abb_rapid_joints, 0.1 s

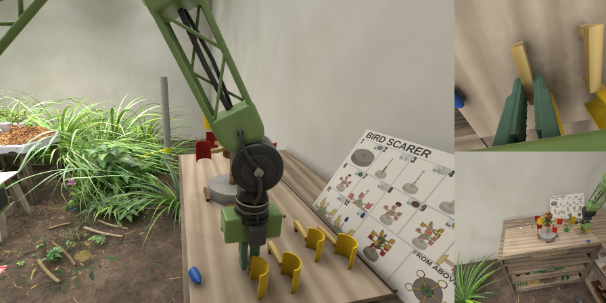R joints 19 44 108 0 28 -102, 789 -246 26, 0 0 -100, 99 -11 0, 11. Torso joints 591. Base. Camera 616 -593 413, 31 90 -32, 95 -32 3
MoveAbsJ [18.6,44.2,108.1,-0.2,27.7,-102.0], vmax, fine, tool0;
g_MoveTo 10.7;
Set_torso [591.2];
Set_base [0.0,0.0,0.0];

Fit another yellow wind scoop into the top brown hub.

MoveAbsJ [18.5,43.0,108.1,-0.2,28.9,-101.9], vmax, fine, tool0;
g_MoveTo 0.0;
Set_base [0.0,-0.1,0.0];
